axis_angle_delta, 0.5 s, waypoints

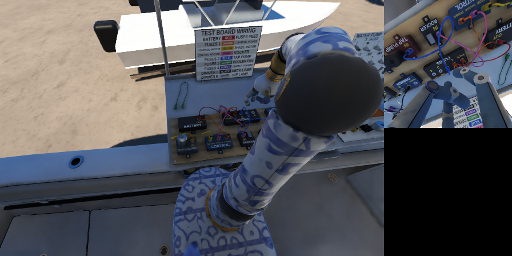R 419 -189 203, 13 8 -99, 83 54 15, 29, tips 0 28 103, 17 10 146, -17 10 147. Base. Head -8 55. Camera 12 142 650, 57 -8 -82, -14 -99 0

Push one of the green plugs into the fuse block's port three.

position: 11.6 15.6 0.0; rotation: -0.12 0.33 -0.94 21.2; gripper: 2.9; thumb: 0.0 0.0 0.0; index: 0.0 0.0 0.0; middle: 0.0 0.0 0.0
head: 0.0 -0.2
